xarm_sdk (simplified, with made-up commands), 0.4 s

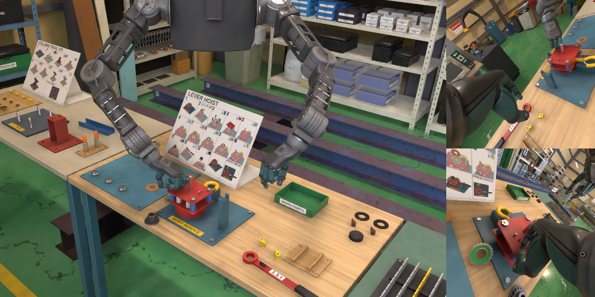R 497 -156 84, 0 1 -100, 18 98 1, 9, tips 18 31 106, 17 66 108, 6 43 74, -10 40 66. L 667 165 215, -1 0 -100, -32 95 1, 17, tips 15 -25 125, 15 -70 125, 6 -43 74, -10 -40 66. Base. Camera 1833 -68 947, -88 6 -46, 6 100 2
right.set_servo_cartesian([497.4, -155.6, 84.4, 179.6, 0.1, 169.9])
right.set_gripper_position(79)
right.move_thumb(17.6, 30.9, 106.2)
right.move_index(17.4, 66.4, 107.9)
right.move_middle(6.3, 43.1, 74.3)
right.move_ring(-10.2, 40.0, 66.2)
left.set_servo_cartesian([667.4, 165.1, 214.7, 179.6, -0.3, -161.3])
left.set_gripper_position(147)
left.move_thumb(15.2, -24.8, 124.5)
left.move_index(15.4, -69.5, 125.4)
left.move_middle(6.0, -43.3, 74.3)
left.move_ring(-10.0, -39.9, 65.8)
base.move(0.0, 0.0, 0.0)

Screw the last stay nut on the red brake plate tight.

right.set_servo_cartesian([497.1, -155.9, 84.6, 179.7, -0.3, 161.1])
right.set_gripper_position(58)
right.move_thumb(17.6, 32.4, 106.0)
right.move_index(17.4, 66.1, 107.8)
right.move_middle(6.3, 43.2, 74.6)
right.move_ring(-10.2, 39.8, 65.5)
left.set_servo_cartesian([667.3, 165.0, 214.6, 179.7, -0.3, -161.3])
left.move_thumb(15.1, -25.0, 124.5)
left.move_index(15.1, -68.9, 125.4)
left.move_middle(5.9, -43.5, 73.9)
left.move_ring(-10.0, -40.0, 65.7)
base.move(0.0, 0.1, 0.0)
